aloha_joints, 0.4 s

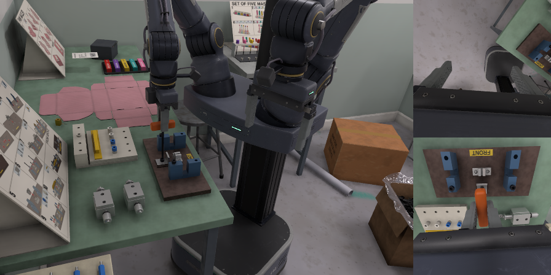R joints -14 40 19 102 -36 56 -99, 421 -27 150, 0 0 -100, 43 90 0, 17. L joints 4 12 -1 93 -21 74 0, 433 318 287, 0 0 -100, 0 -100 0, 110. Torso joints 538. Base. Camera 995 594 633, -67 -53 -52, -66 75 7
[0.075, 0.213, -0.015, 1.622, -0.359, 1.291, 0.008, 1.00, -0.248, 0.703, 0.330, 1.786, -0.635, 0.975, -1.735, 0.15, 0.538, 0.000, 0.000, 0.000]

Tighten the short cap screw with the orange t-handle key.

[0.075, 0.213, -0.015, 1.622, -0.359, 1.291, 0.008, 1.00, -0.136, 0.734, 0.484, 1.794, -0.751, 1.020, -2.376, 0.00, 0.538, 0.000, 0.000, 0.000]
